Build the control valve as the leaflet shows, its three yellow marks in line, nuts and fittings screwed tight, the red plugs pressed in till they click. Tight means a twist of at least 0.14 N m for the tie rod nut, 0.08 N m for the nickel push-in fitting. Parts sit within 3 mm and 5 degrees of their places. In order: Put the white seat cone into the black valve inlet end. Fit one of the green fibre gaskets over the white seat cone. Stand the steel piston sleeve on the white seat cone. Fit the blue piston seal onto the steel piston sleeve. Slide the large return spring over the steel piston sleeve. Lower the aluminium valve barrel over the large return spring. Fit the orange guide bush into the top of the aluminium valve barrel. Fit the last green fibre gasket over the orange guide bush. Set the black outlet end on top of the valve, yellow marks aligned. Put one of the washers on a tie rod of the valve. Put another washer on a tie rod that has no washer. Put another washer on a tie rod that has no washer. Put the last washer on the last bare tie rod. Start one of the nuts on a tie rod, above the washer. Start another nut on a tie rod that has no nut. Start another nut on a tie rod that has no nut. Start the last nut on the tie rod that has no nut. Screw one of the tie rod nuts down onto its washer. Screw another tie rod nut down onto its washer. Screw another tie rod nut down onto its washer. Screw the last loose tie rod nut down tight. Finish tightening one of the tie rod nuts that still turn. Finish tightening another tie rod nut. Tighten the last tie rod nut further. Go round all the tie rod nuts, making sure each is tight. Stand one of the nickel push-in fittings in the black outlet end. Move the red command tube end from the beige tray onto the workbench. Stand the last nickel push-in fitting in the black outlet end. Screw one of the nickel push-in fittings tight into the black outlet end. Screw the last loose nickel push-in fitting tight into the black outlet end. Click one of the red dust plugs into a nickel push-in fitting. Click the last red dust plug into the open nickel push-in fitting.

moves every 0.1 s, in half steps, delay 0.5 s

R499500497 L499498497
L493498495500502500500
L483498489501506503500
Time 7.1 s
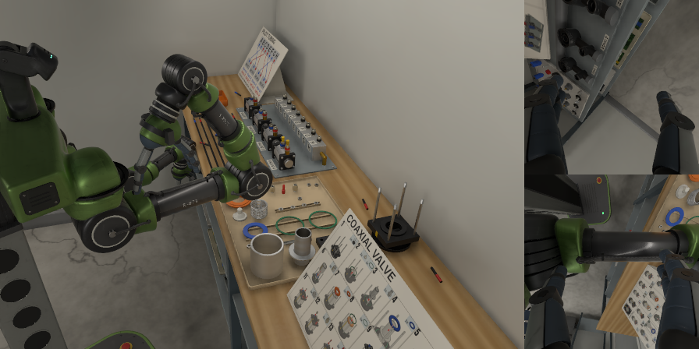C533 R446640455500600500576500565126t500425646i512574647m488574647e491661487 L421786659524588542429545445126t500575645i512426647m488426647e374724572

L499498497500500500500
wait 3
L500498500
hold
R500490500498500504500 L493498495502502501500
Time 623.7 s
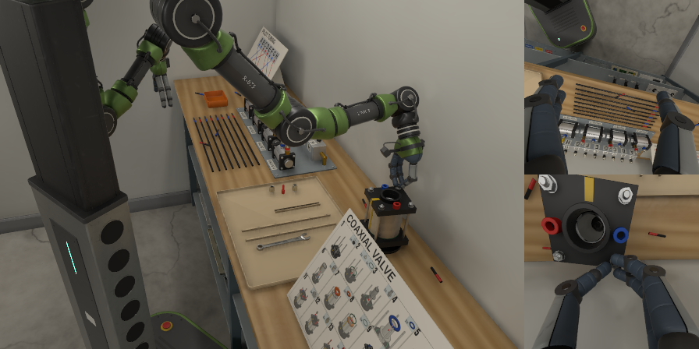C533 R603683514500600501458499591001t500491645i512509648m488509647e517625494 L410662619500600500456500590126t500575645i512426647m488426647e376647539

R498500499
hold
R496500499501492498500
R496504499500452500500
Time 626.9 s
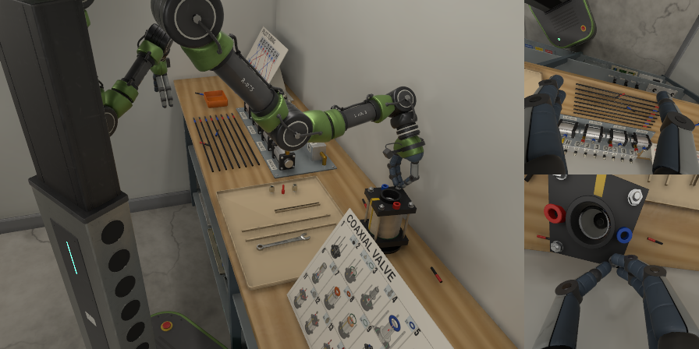C533 R603683514499600501442499582003t500491646i512509647m488514650e515627493 L410662619500600500456500590126t500575645i512426647m488426647e376647539

R499508489500646500500
R498504489498664499500m500503504
R494502492496654499500
R493490496496572499500m500503503
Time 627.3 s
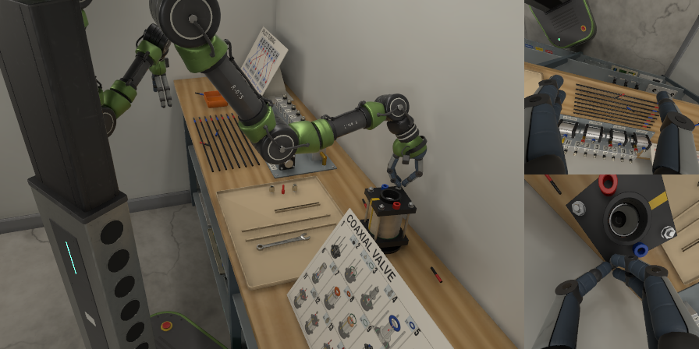C533 R603683514499600500405499531000t500491646i512508646m488508646e507633487 L409662619500600500456500590126t500575645i512426647m488426647e376647539

R496486499496476499500
R501482498498396499500m500501500
R505484498498356499500m500499498
R505496498499340497500
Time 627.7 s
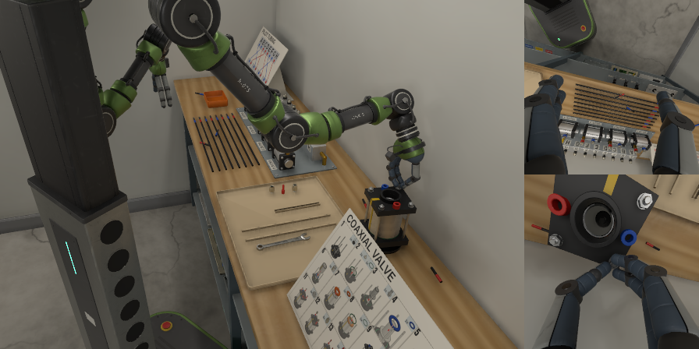C533 R603684514500600502449498586000t500491646i512508646m488508647e513628492 L409662620500600500456500590126t500575645i512426647m488426647e376647539

R503510503499352497500m500499498
R499518504499432496500m500499499
R496518501499528496500
R496512494499606497500m500500501
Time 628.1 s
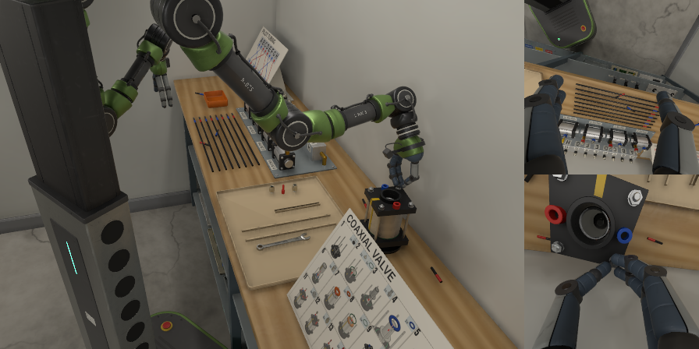C533 R603682514499600502443498582001t500491646i512508647m488510649e515627493 L410662619500600500456500590126t500575645i512426647m488426647e376647539

R499508491500646500500m500502503
R499504491498664499500m500503504
R494502492496654499500
R495496496496572499500m500506504
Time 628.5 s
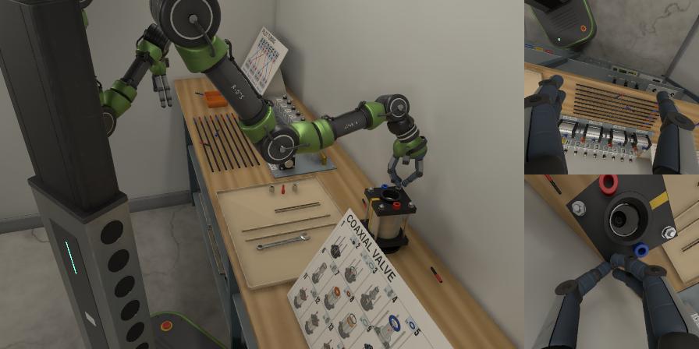C533 R603683514499600500405499531000t500491646i512508647m488508646e507633487 L409662619500600500456500590126t500575645i512426647m488426647e376647539

R496488499496476499500i500501500m500507503
R503484499498396499500m500507502
R506484496498356499500m500506500
R505494498498340499500m500500498
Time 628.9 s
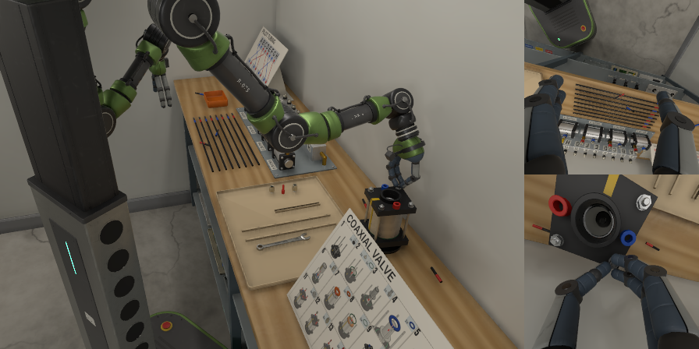C533 R602684514500600502449498586000t500491646i512508647m488506646e513628492 L409662620500600500456500590126t500575645i512426647m488426647e376647539

R501508503499352497500m500496498
R499518504499432497500
R496518501499528496500m500496499
R496510494501606498500m500496499
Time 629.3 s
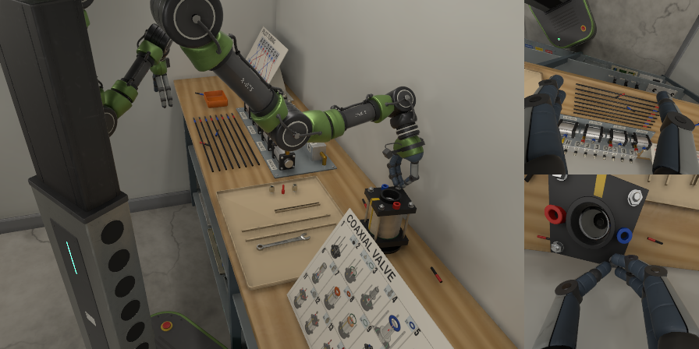C533 R603683514500600501442499582003t500491646i512508647m488512649e515627493 L410662619500600500456500590126t500575645i512426647m488426647e376647539

R498502489501646498500i500500501m500495499
R497498490498662499500i500502502m500495499
R494494494496652499500t500501499m500494498
R492488497496572499500t500502499m500493497
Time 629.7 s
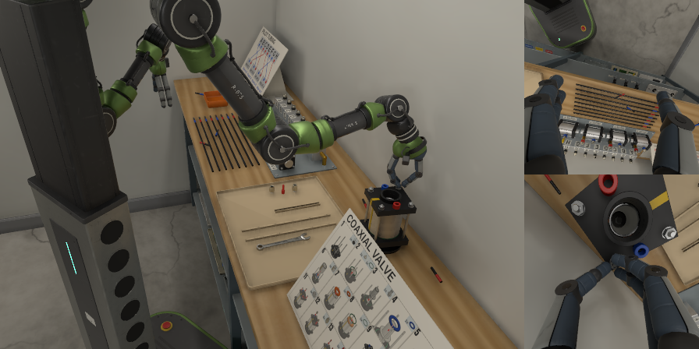C533 R603683514499600500405499531001t500491646i512508646m488510647e507634487 L409662619500600500456500590126t500575645i512426647m488426647e376647539

R496484499496476499500
R501482496498398499500
R504484493498356499500
R505494498499340497500t500499501i500499499m500505502
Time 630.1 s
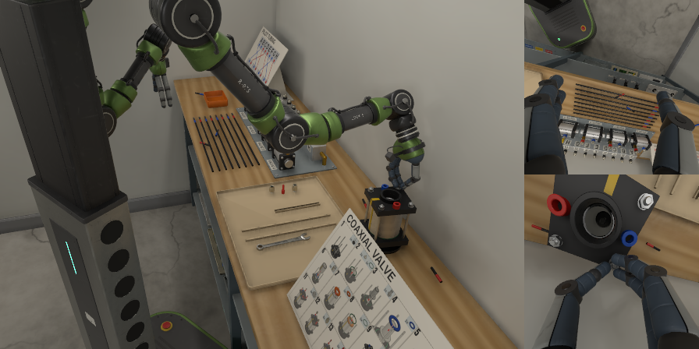C533 R603684514500600502448498586001t500490646i512508647m488509647e513629492 L409662619500600500456500590126t500575645i512426647m488426647e376647539

R503508503499352497500
R499518504499432496500
R495518502499528497500
R496514494501606498500m500502501
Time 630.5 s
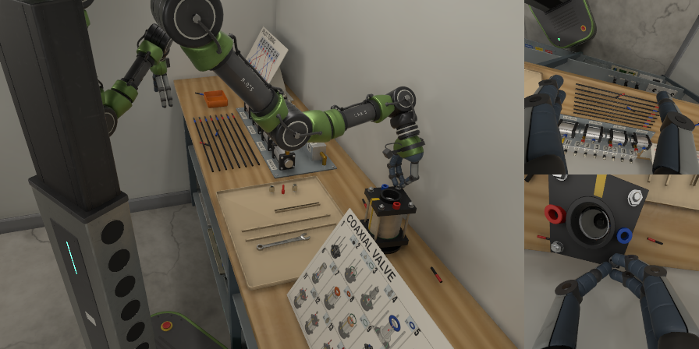C533 R603683514499600501443499582000t500492645i512509648m488503645e515627493 L410662619500600500456500590126t500575645i512426647m488426647e376647539

R499508491500646500500m500504503
R499506491498664499500m500507505
R493504496496654499500m500508505
R497496497496572499500m500508505
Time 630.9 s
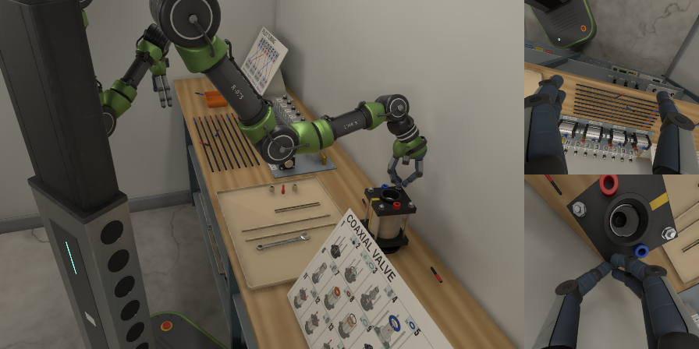C533 R603683514500600500405500531000t500491646i512508647m488507646e507634487 L409662619500600500456500590126t500575645i512426647m488426647e376647539

R502490494496476499500m500510505
R503490499497396501500m500511505
R499490502498366499500m500500499
R497492503499390497500m500495497
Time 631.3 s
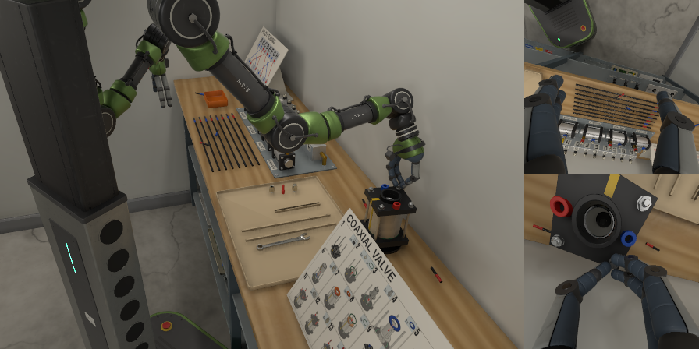C533 R602683514500600502439498579000t500491646i512508647m488506645e513628492 L409662619500600500456500590126t500575645i512426647m488426647e376647539

Rm500493497
R496498499499470497500
hold
R498500499
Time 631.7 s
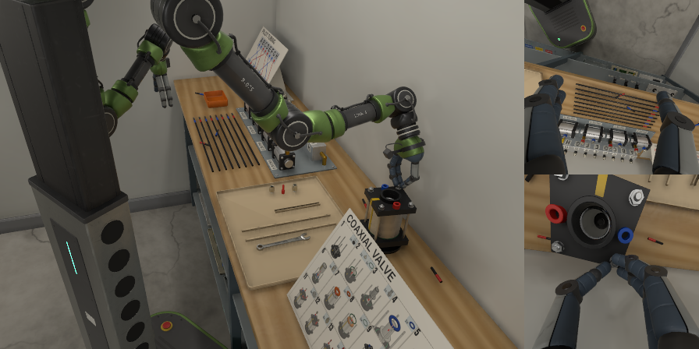C533 R603683514499600501442499582004t500491646i512509647m488515650e515627493 L410662619500600500456500590126t500575645i512426647m488426647e376647539

hold
R498498499500492500500
R498504499500452500500
R502510501500420500500
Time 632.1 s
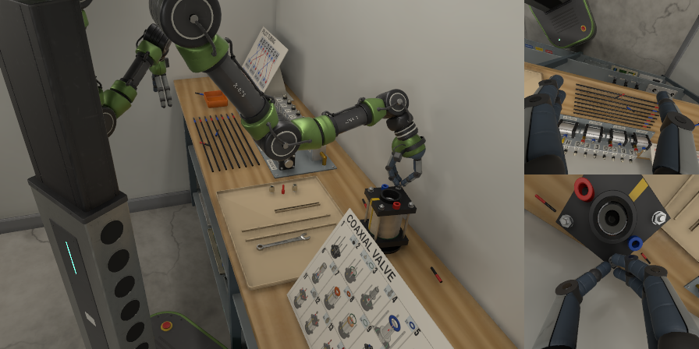C533 R603682514500600500416500554001t500491646i512508647m488509647e509632489 L409662619500600500456500590126t500575645i512426647m488426647e376647539

R502514501500462500500
R501512498500538500500
R498508493500610500500m500500499
R499504489500648500500
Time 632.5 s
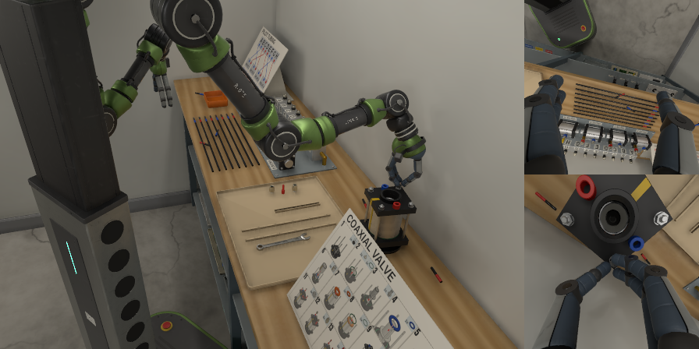C533 R603682514500600500414500552001t500491646i512508647m488508647e508632489 L409662619500600500456500590126t500575645i512426647m488426647e376647539

R499500491498664499500t500501499
R494494494496652499500i500503502m500499500
R494488498497572497500t500502498i500504502m500496499
R497482501497476497500i500505503m500494499
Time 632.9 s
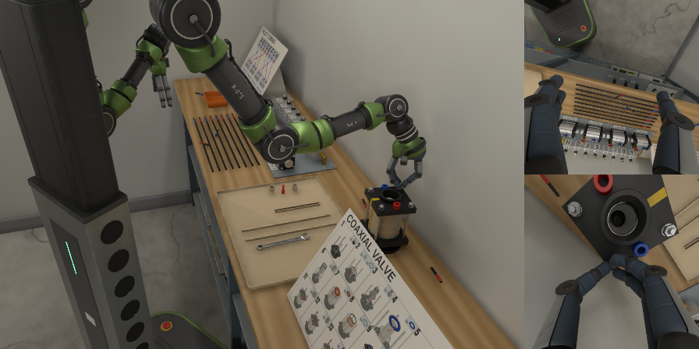C533 R603684514499600500409499541000t500491646i512507646m488508647e507633488 L409662619500600500456500590126t500575645i512426647m488426647e376647539

R503480499498396499500m500493499
R506482496498356499500t500499501i500498498m500501500
R505496498499340497500i500497498
R503510503499352496500
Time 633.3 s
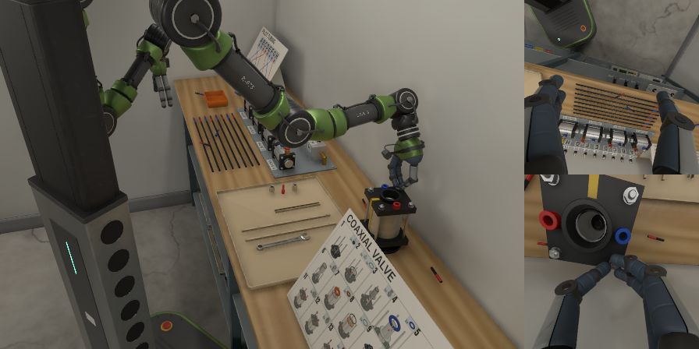C533 R602684514499600502465498594001t500491645i512507646m488510647e517626493 L409662619500600500456500590126t500575645i512426647m488426647e376647539

R499518504499432496500
R496518501499528497500
R496512494501606498500m500501501
R499508491500646500500m500502503
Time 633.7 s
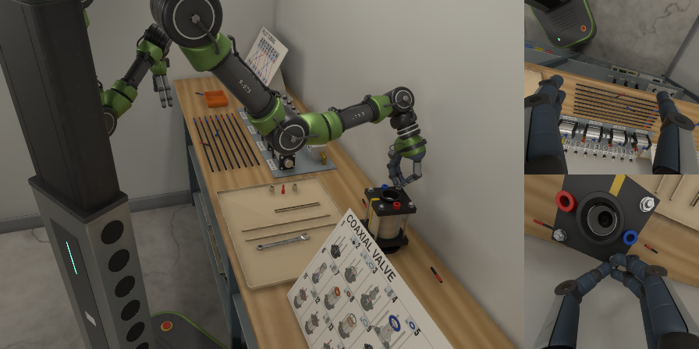C533 R603682514498600501427498568000t500492645i512509647m488505646e513629492 L409662619500600500456500590126t500575645i512426647m488426647e376647539

R499504491498664499500m500502503
R496500492496654499500m500502504
R495492496496572499500m500504504
R496486499496476499500m500506503
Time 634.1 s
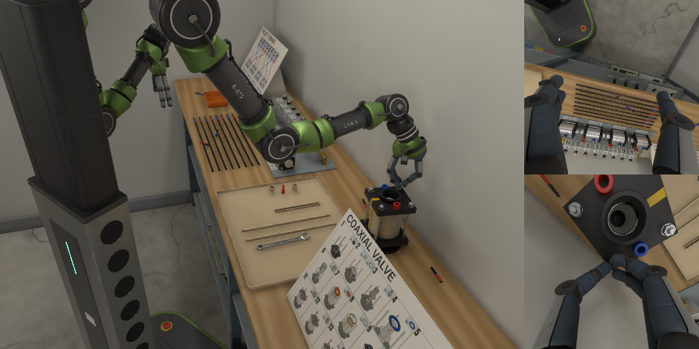C533 R603683514499600500409499541000t500491645i512508647m488506644e507633488 L409662619500600500456500590126t500575645i512426647m488426647e376647539

R503484499498396499500m500506502
R506484496498356499500i500499500m500505499
R505496498499340497500m500499498
R503508503499352496500m500497498
